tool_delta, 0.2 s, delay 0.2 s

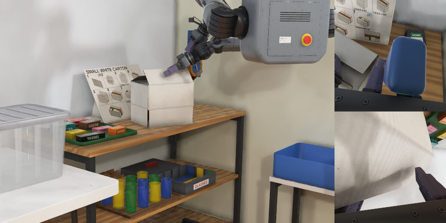R 5 289 2586, -85 52 7, -8 1 -100, 94. L 121 185 2748, -50 78 38, 62 1 78, 26. Base. Camera 551, 0 19 98, 100 -1 0

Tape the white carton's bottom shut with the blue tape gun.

R475499484500500501461 L498535480500500500474 B500500500
